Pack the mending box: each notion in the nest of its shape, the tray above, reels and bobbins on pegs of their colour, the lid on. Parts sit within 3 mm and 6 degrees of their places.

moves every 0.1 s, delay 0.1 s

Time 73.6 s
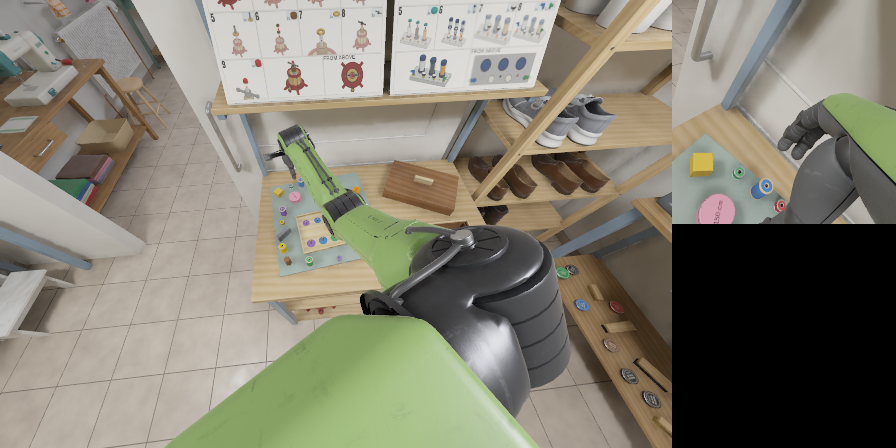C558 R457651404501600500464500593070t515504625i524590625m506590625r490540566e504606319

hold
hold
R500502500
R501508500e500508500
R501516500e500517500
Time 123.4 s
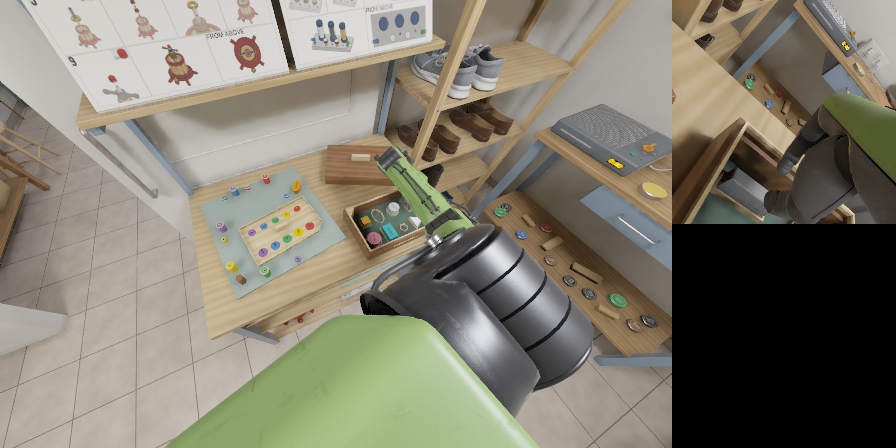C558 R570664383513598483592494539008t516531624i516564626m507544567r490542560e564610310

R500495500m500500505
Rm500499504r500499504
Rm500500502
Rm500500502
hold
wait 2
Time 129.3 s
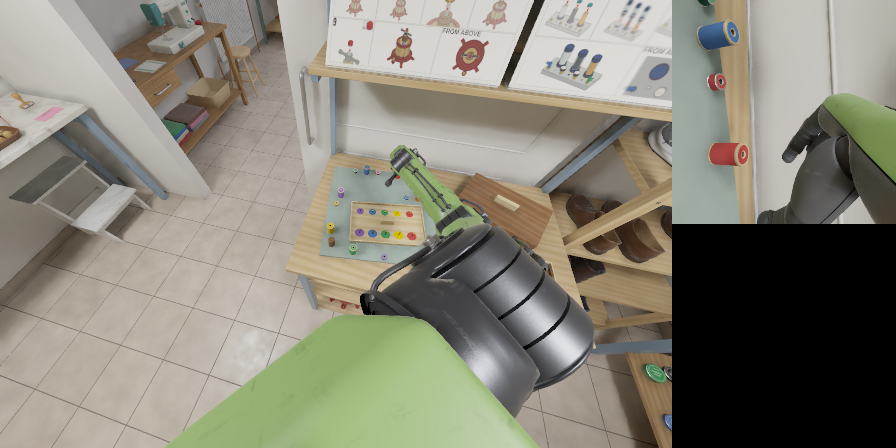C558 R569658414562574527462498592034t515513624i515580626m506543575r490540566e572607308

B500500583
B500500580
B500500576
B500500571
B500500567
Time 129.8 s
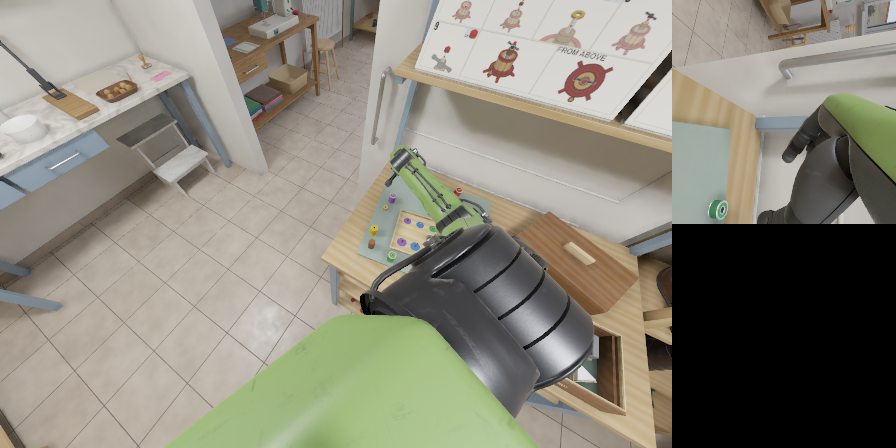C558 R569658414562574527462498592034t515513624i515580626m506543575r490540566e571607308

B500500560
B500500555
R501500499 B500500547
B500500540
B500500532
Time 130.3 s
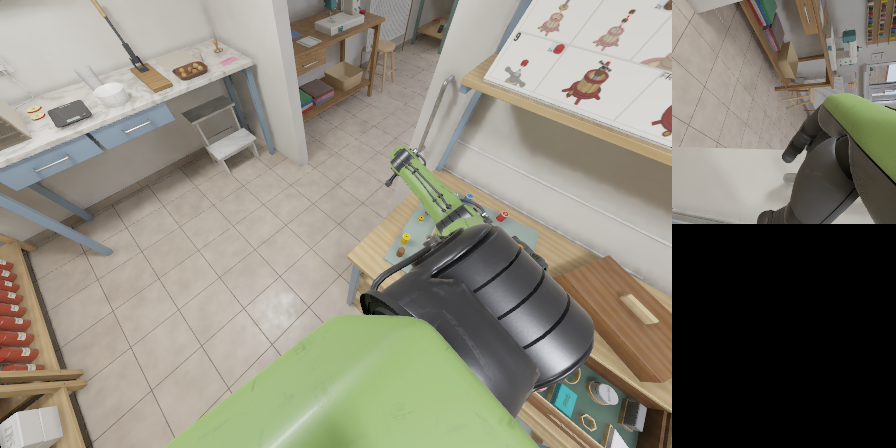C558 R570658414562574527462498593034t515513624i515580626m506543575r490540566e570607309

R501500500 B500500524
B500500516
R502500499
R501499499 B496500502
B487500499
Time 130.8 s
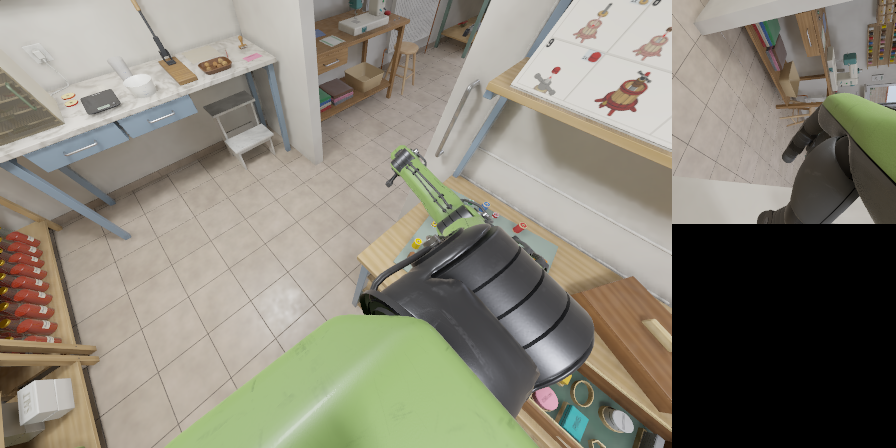C558 R570658414562573527462498593034t515513624i515580626m506543575r490540566e570607310

B476500499
B466500499
B456500500
R501499498 B447500500
B441500500
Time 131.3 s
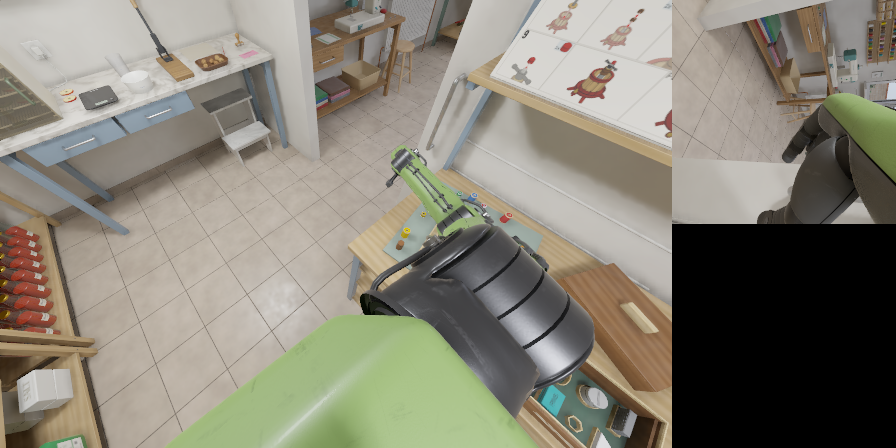C558 R570658414562573527462498593034t515513624i515580626m506543575r490540566e568607312

B435500500
B432500501
B429500501
B430500500
B432500500
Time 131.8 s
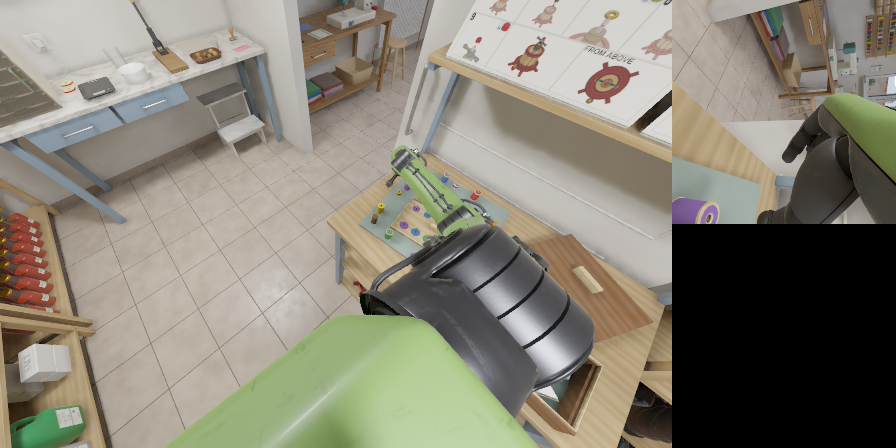C558 R570658414562573527462498592034t515513624i515580626m506543575r490540566e567607313

B436500500
B440500500
B447500500
B456500500
B466500500
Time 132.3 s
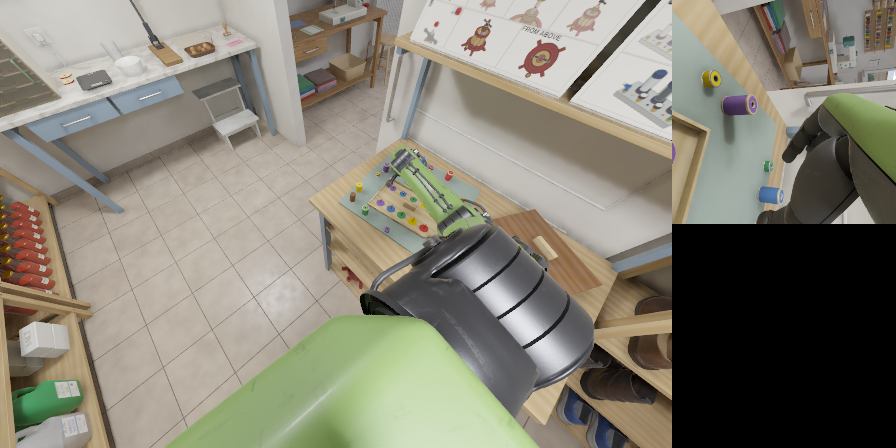C558 R570658414562574527462498592034t515513624i515580626m506543575r490540566e568607312

B476500500
B487500500
B496500496
B500500482
R500501501 B501500463
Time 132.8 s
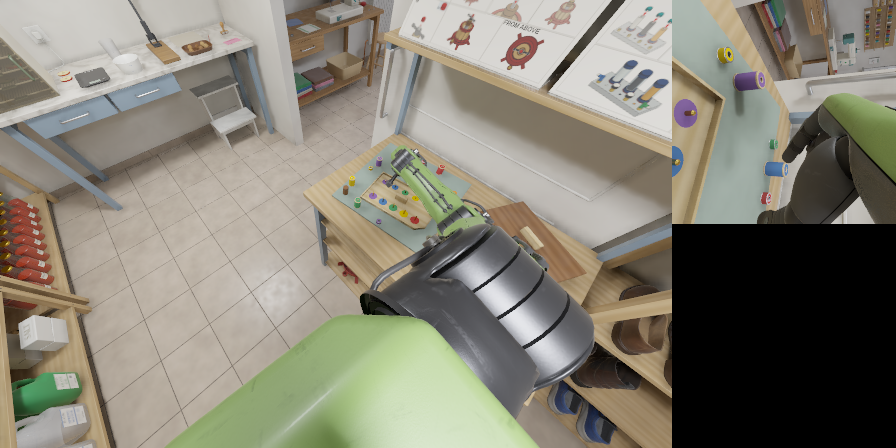C558 R570658414562573527462498592034t515513624i515580626m506543575r490540566e569607310

B500500446
R504499498 B500500438
R502499498500501500500 B500500437
B500500445
R497500501500500500500 B500500459
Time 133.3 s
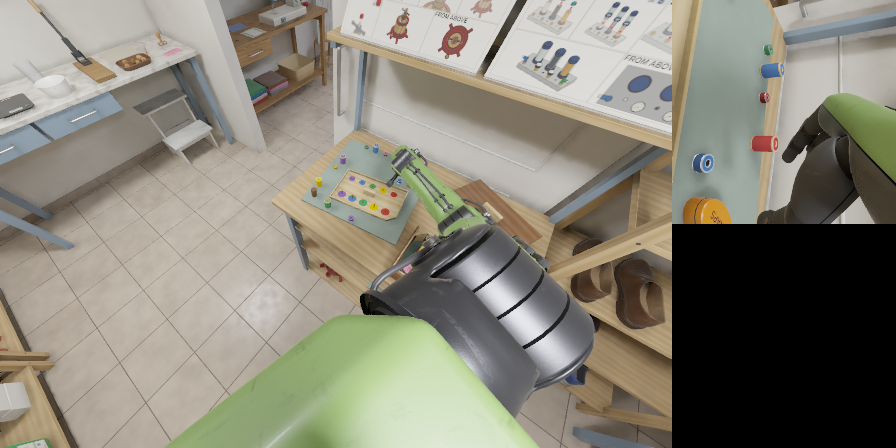C558 R570658414562574526463498593034t515513624i515580626m506543575r490540566e567607311

B500500477
hold
R498500500
hold
R499499500
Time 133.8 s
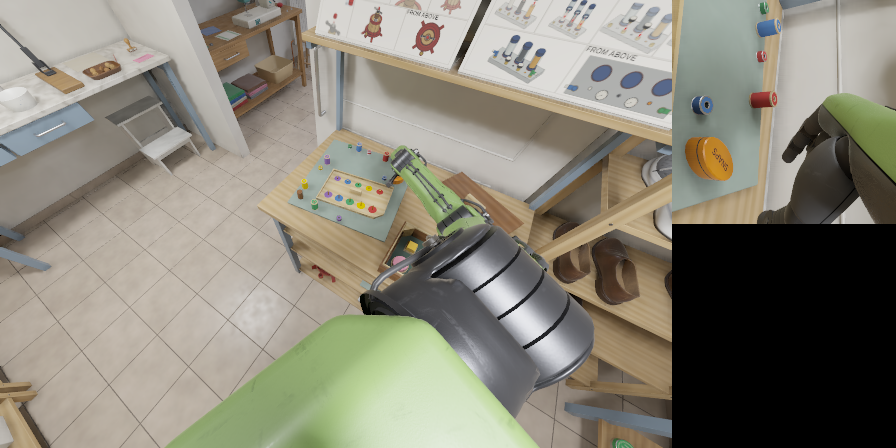C558 R570658414562574527462498593034t515513624i515580626m506543575r490540566e569607310

hold
hold
R499501500
R494506503499500501500
R489513505498500503500
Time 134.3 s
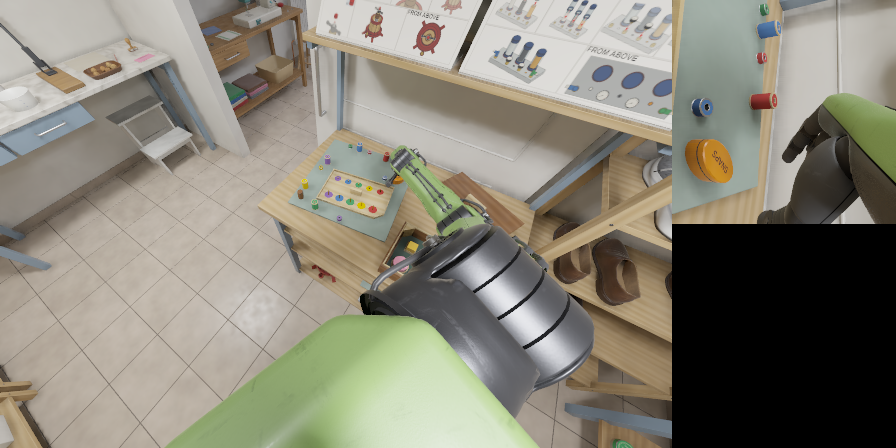C558 R569659414562574526462498593034t515513624i515580626m506543575r490540566e568607310

R490521504498499503500
R495527501498498502500
R499527500499498502500
R500523500499498502500
R500518499
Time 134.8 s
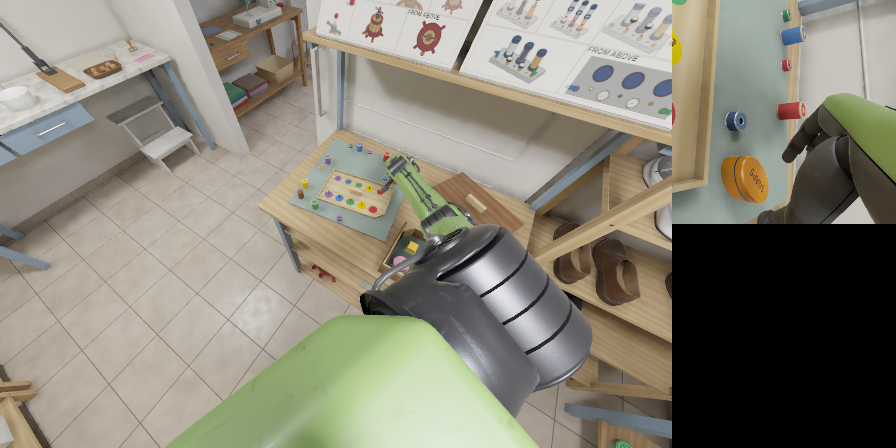C558 R567670415558577525460500592034t515513624i515580626m506543575r490540566e561609312

R499513499499499500500
R500509500500499500500
R499506500
R500504500500500500500
hold
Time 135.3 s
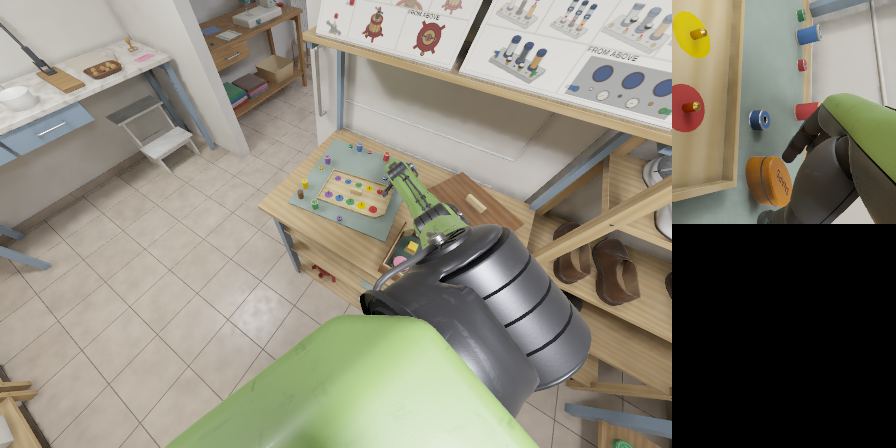C558 R566676415557578526459500591034t515513624i515580626m506543575r490540566e557610314

R500500500500500500500
hold
Rt500504500i500495500
Rt500505500
Rt500505500i501495500
Rt500504500i501494500
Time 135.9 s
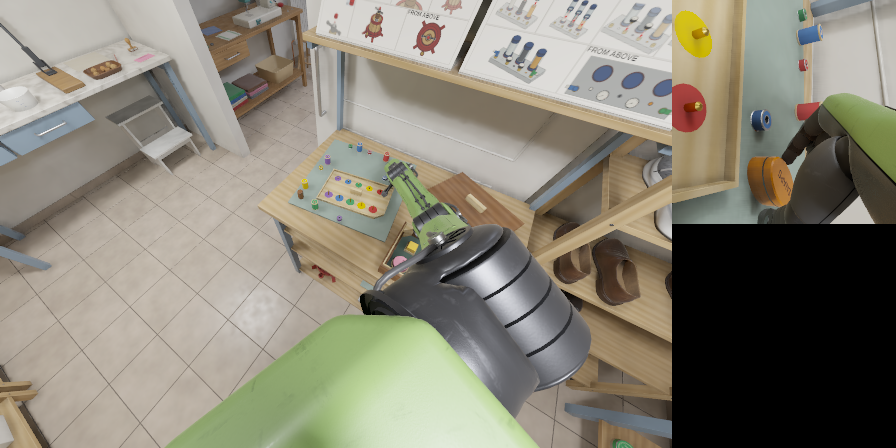C558 R566676415557578526459500591029t515516624i515577626m506543575r490540566e557610314

Rt500504500i500494500
Ri500494500
Rt500504500i500494500
Rt500504500i500494499
Ri500494499
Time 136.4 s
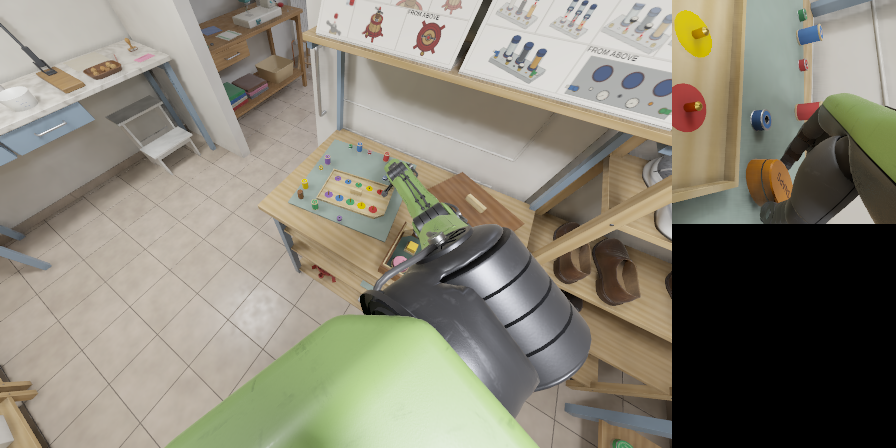C558 R566676415557578526459500591020t515521624i515569626m506543574r490540566e557610314

Ri500496499m500500499
Rt500507498i501492498m500500497r500500498
Rt501512498i502488497r500500497
Rm500500497
Rm500500497r500500497
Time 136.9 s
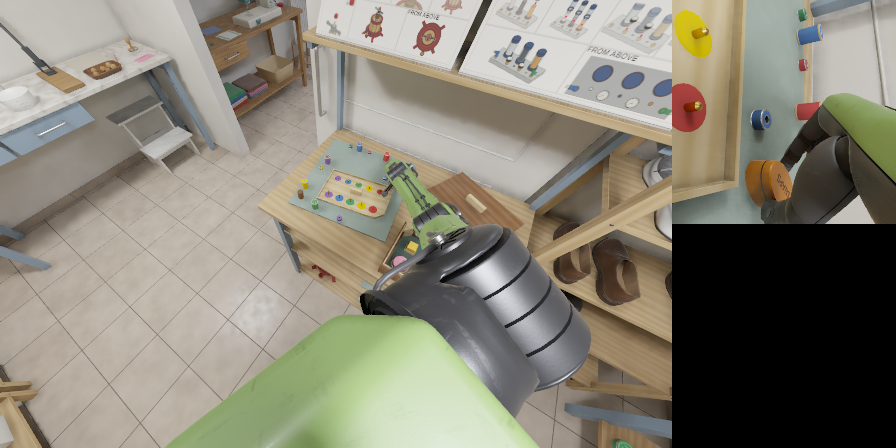C558 R566676415557578526459500591018t515522624i515566625m507543572r490540564e557610314

Rm500500497r500500497
Rm500500497
Rm500500497r500500497
R500499500
R500493500i501489497m500500497r500501497
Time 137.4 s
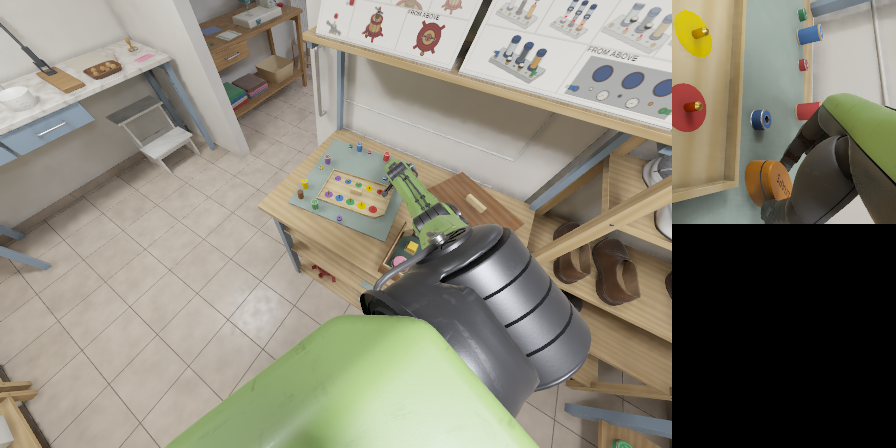C558 R566676415557578526459500591018t515522624i516566625m507544567r490540559e557610314

R499486499501500499500
R498480496501499498500t501512497m500500497r500501498
R496478491501498497500
R492480482501497497500
R487483472500495497500m500501499r500502499
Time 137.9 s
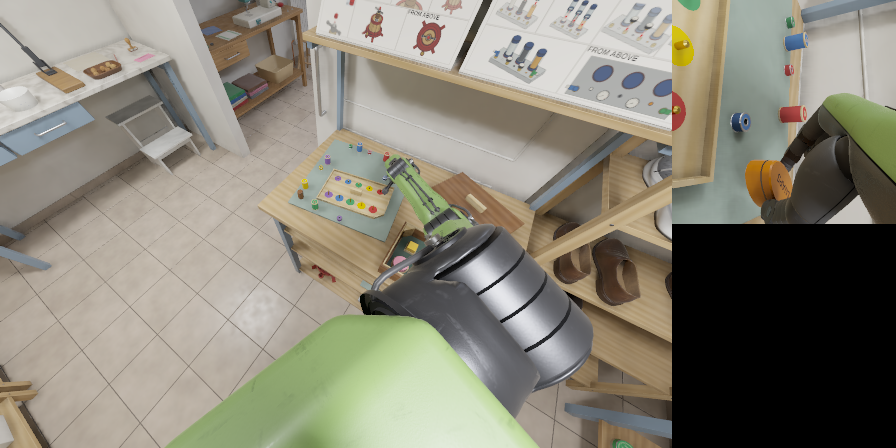C558 R565668413559576528457500590017t515522624i515566625m507544564r490542556e563610310

R483486462499494497500
R480489456498494498500
R479491452498492499500
R478493449498489499500
R479495448498486499500
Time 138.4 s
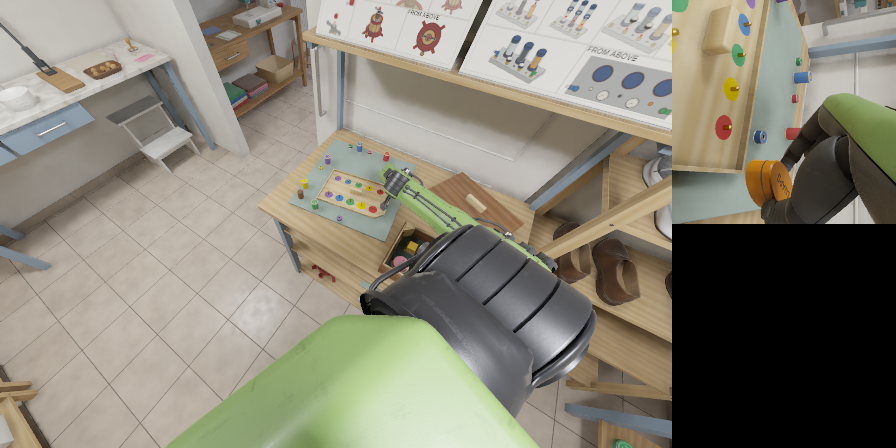C558 R556661392558574534446503584018t515522624i515566625m507545563r490544556e579609297

R479496448497484500500
R479497449497482500500
R479497450496481499500
R481497452495481499500
R483496455495482499500
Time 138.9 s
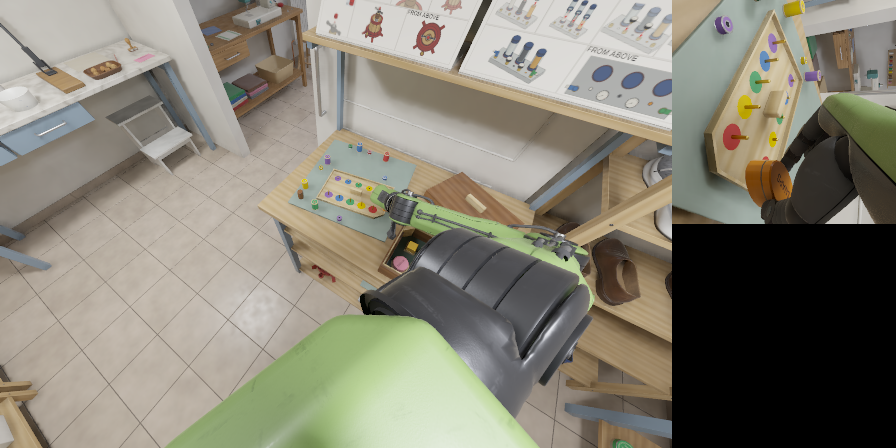C558 R544658367547575547423508564018t515522624i515566625m507545563r490544556e595597288

R485495459495483499500
R487495463495485499500
R488495468495487499500
R490496474496489499500
R494497485497493499500
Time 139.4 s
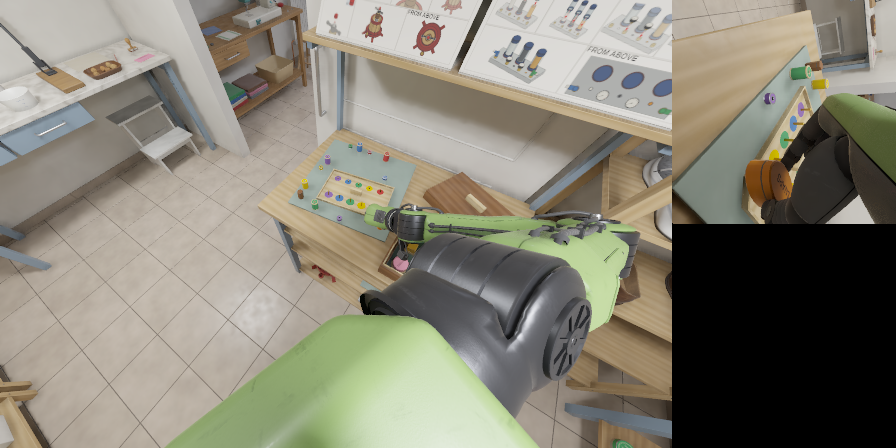C558 R536656348535578551409514539018t515522624i515566625m507545563r490544556e603584288

hold
hold
hold
R500500500 B500500496
R500500500500500500500 B500500484
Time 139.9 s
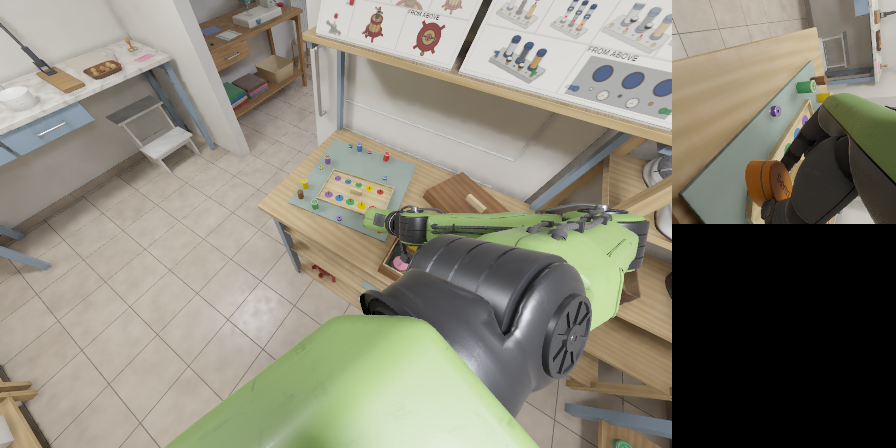C558 R535655346533579551408515535018t515522624i515566625m507545563r490544556e604580290

B500500466
B500500449
R501500499 B500500438
R501500499 B500500432
B500500431
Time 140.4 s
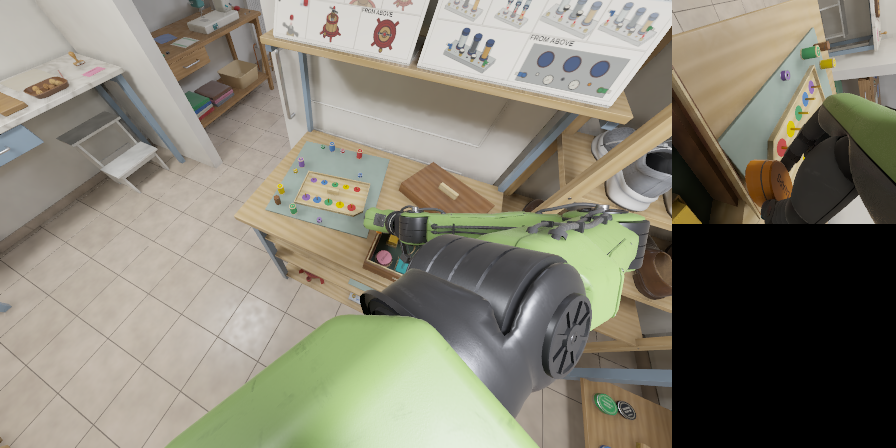C558 R535656346533579551408515535018t515522624i515566625m507545563r490544556e602580292

B500500436
B500500446
B500500461
B500500478
hold
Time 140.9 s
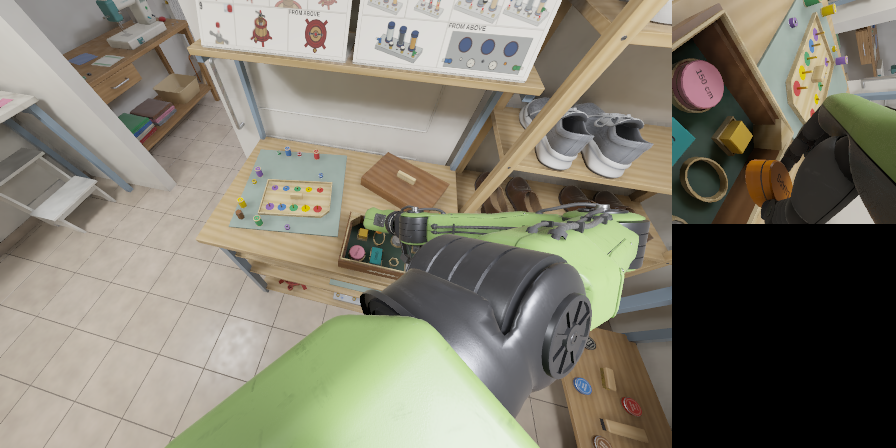C558 R535656346533579551408515535018t515522624i515566625m507545563r490544556e603580291

R498499500
hold
hold
hold
R502504502499499502500
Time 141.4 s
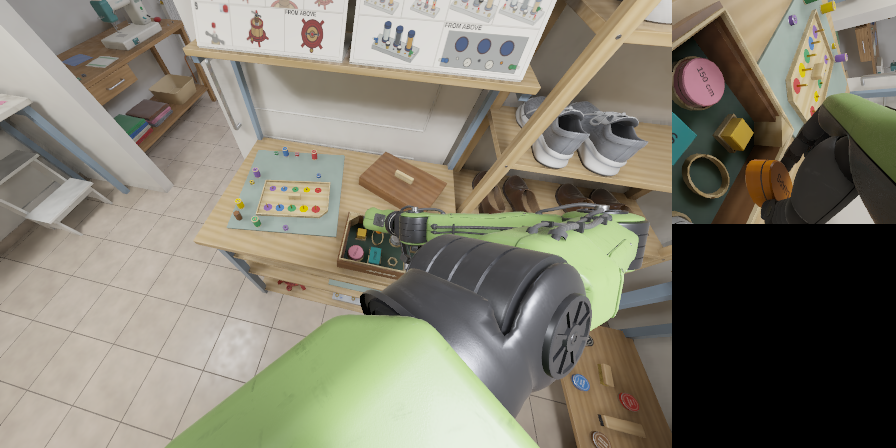C558 R535655346533579552408515535018t515522624i515566625m507545563r490544556e604580290

R503509503498497503500
R503515503499495504500
R503519502500493504500
R503522500501494505500
R503524498502495506500
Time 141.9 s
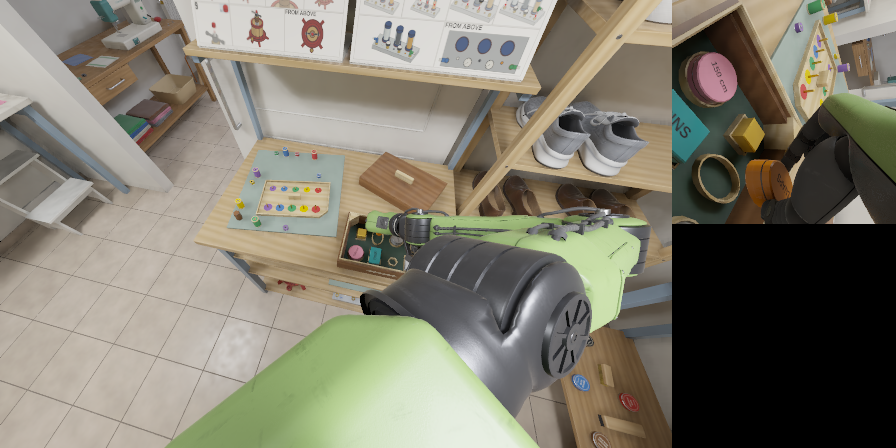C558 R536662347524581553404510528018t515522624i515566625m507545563r490544556e604581288

R501523498503497505500
R500520499503499503500
R500515499503500502500
R500511499
R500508500501501501500
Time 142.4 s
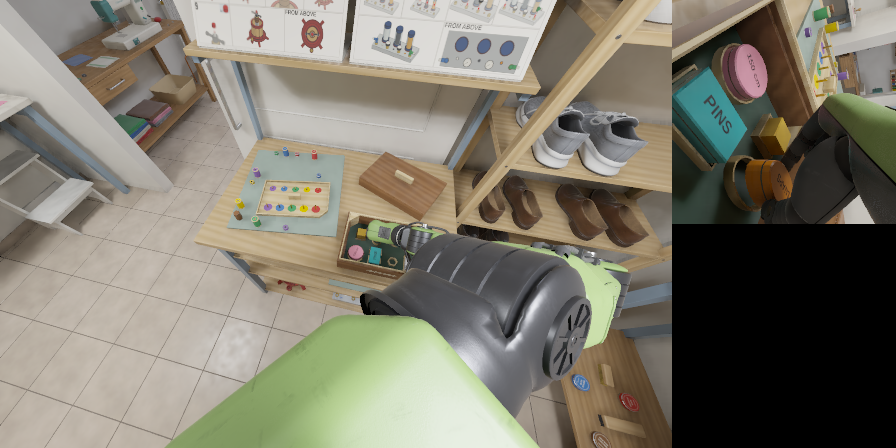C558 R537673346517580557403502525018t515522624i515566625m507545563r490544556e602593276

R500506500501501501500
R500505500
R500505499
R500505499501500500500
R499505500
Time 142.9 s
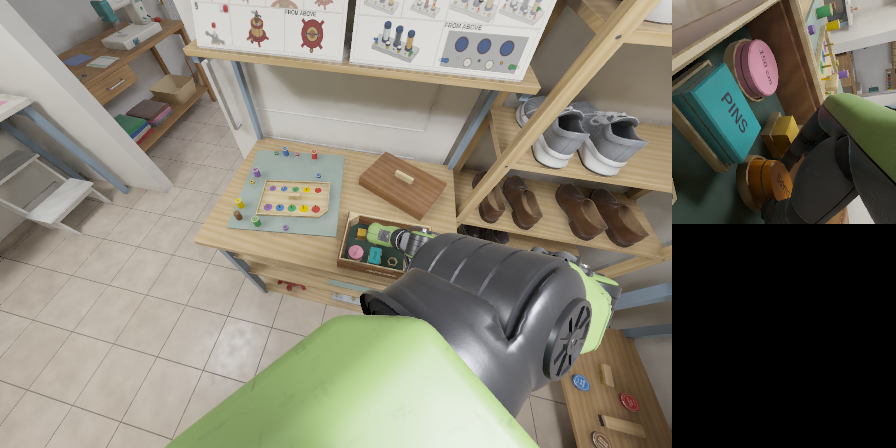C558 R537676346516580558403501526018t515522624i515566625m507545563r490544556e600598272

hold
hold
hold
Rt500506499i501494499
Rt500501500i500499500
Rt500498500i500502500
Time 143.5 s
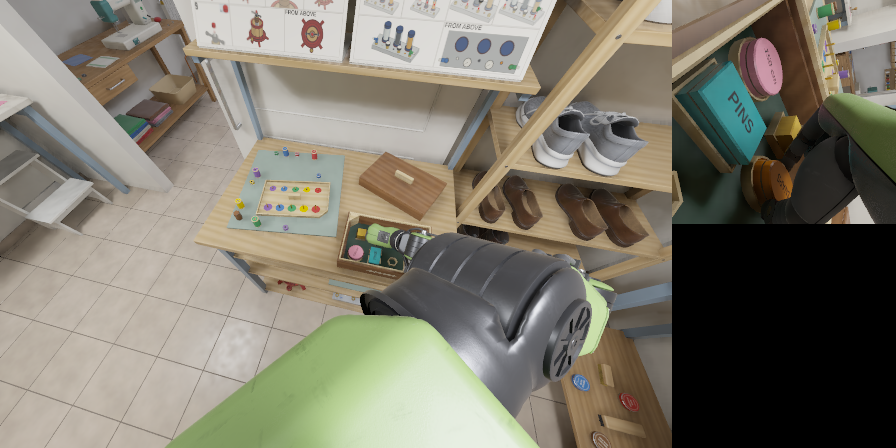C558 R537677346516579559403501526018t515522624i515566625m507545563r490544556e599599271

Rt500497500i500503500
Rt500496500i500504500
Rt500496500i500506500m500499503r500499502
Rt500498500i500505500m500499506r500499505
Rt500501500i500504500r500499505
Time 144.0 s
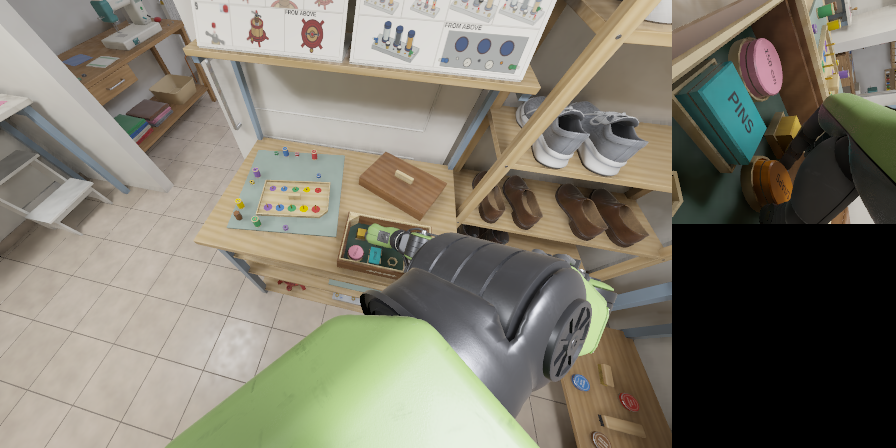C558 R537677346516579559403501526025t515518624i515572626m507544563r490543556e599599271

Rt500501500m500500506r500499505
Rm500500506r500499505
R500496500499500500500r500499504
R500487500498500499500r500499503
R499479501496501498500r500499502
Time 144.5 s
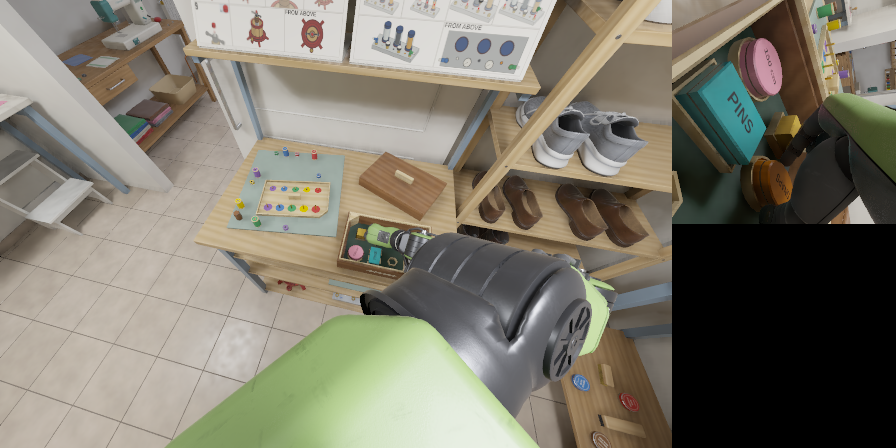C558 R537676346516579559403501526026t515518624i515575626m507543573r490541564e599599272

R499474503495504497500
R499474506495509498500
R498478510496514501500
R498483513498518503500
R498487514499519504500
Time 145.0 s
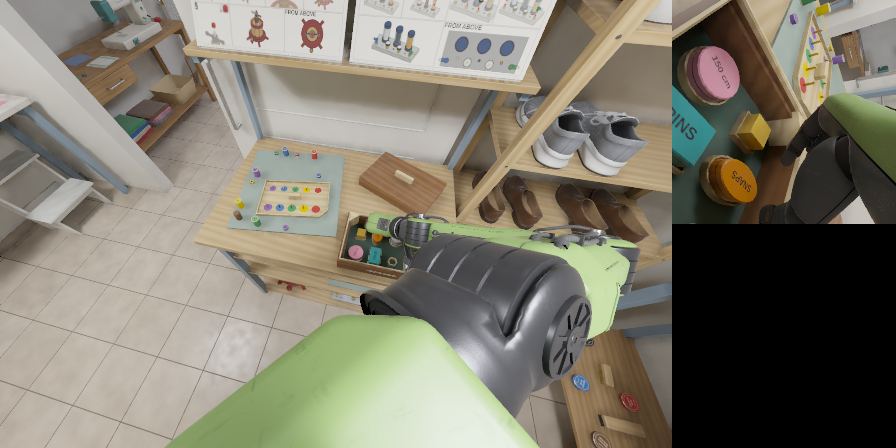C558 R537665348524583550407505537026t515518624i515575626m507543574r490540566e603587284

R499490515500519504500
R499492517501519504500
R498493519502519504500
R497494519501519503500
R498495520501519503500
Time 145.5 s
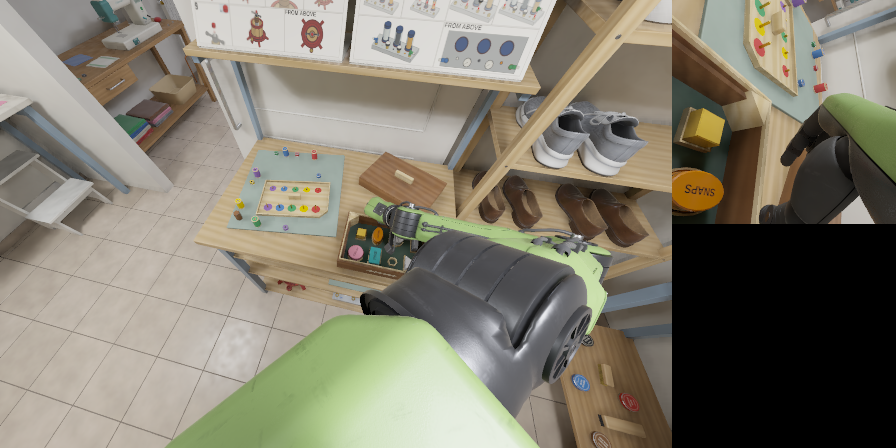C558 R536659356533585540425498566026t515518624i515575626m507543574r490540566e598595284

R498495522500519503500
R498496524500519503500
R499496525499519503500
R499496526499519504500
R499496528498519504500
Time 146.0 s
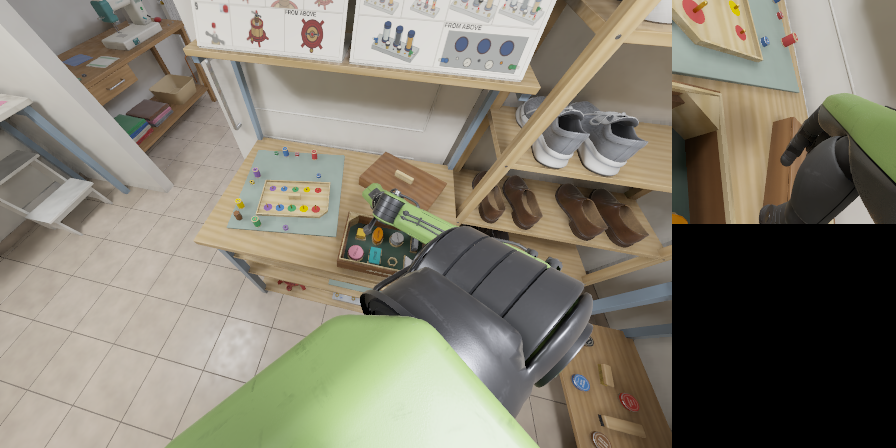C558 R536658367540588526453495588026t515518624i515575626m507543574r490540566e585609286

R500497530498519504500
R500498533498519505500
R501499535498518505500
R501500537498516505500
R501500537499514506500
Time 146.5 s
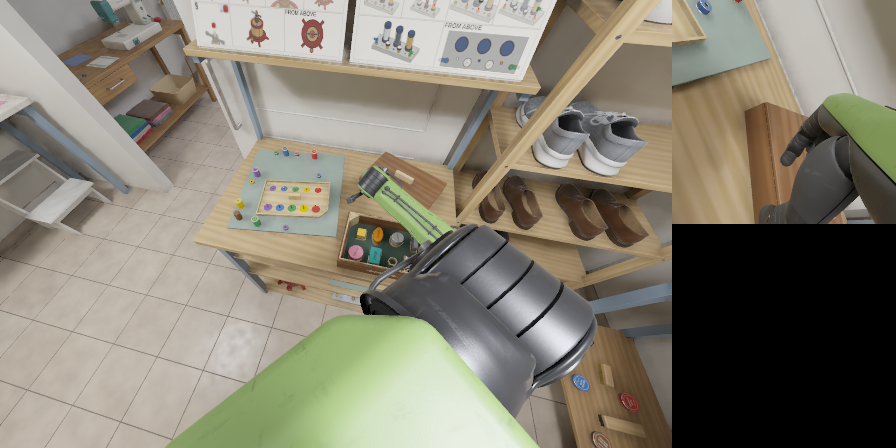C558 R536657382538592509485497599026t515518624i515575626m507543574r490540566e568616297

R501501534500512506500
R502501525500508504500
R501500512
hold
R501499499501500500500
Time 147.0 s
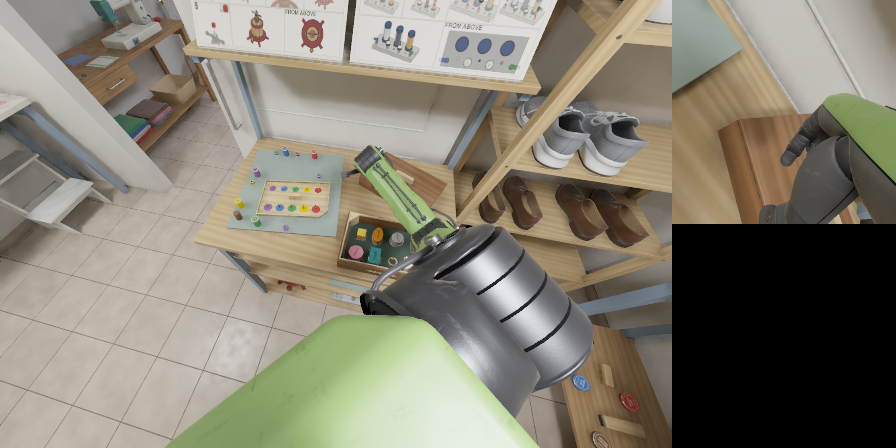C558 R535658396532595500504498600026t515518624i515575626m507543574r490540566e557615307

hold
hold
B500500502
B500500510
B500500523
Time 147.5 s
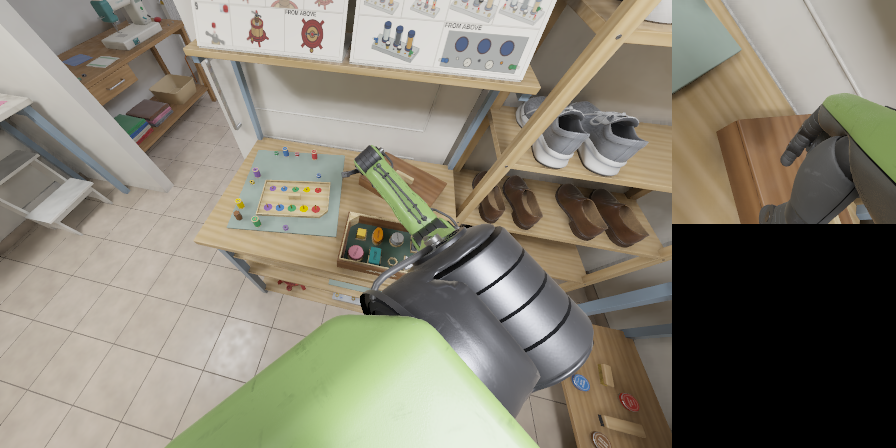C558 R536658396531595501504498600026t515518624i515575626m507543574r490540566e557615307

B500500536
R498500500 B500500547
B500500556
R498500500 B500500565
R499499500500500500500 B500500572
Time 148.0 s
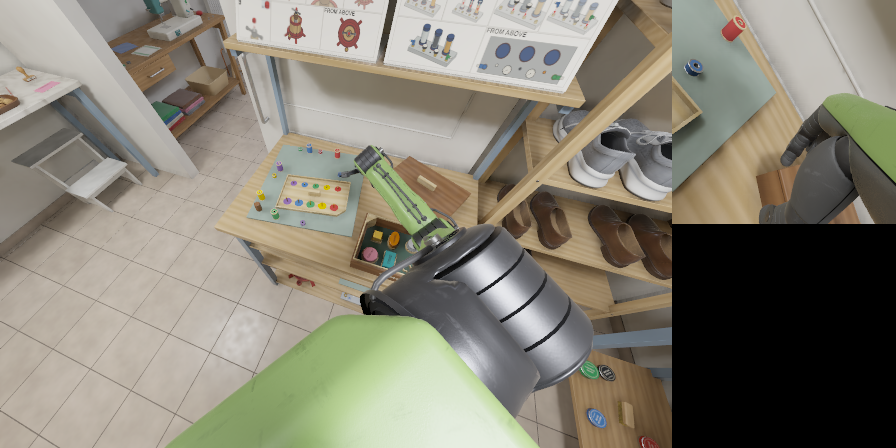C558 R535658396531595501504498600026t515518624i515575626m507543574r490540566e557615307

B500500577
R499500500 B500500579
B500500580
B500500580
B500500578
